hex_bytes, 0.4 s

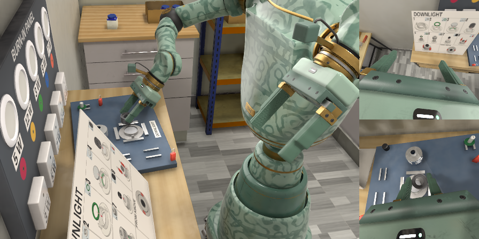R -150 645 932, -61 73 -30, -44 0 90, 39. L 150 321 420, -61 74 -27, -12 25 96, 110. Base. Camera 722, 2 58 82, 100 -3 0

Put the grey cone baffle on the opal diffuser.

7837288388278007D3AC4800800800800800800000800800800
